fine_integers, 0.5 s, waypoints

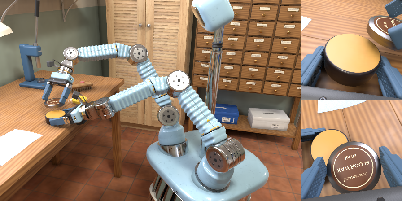R 592 -343 73, 54 43 -73, 62 -78 0, 86. L 591 -265 17, 71 -63 -30, -67 -75 0, 83. Camera 745 769 522, -47 -79 -40, -86 50 2
59154,-34276,7308,-25604,-8921,-10171,8586,59139,-26519,1723,20974,-8025,15346,8338

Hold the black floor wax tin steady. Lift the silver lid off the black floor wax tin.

58342,-38869,2273,-25626,-8909,-10151,7612,59154,-26517,1728,20974,-8032,15359,7378
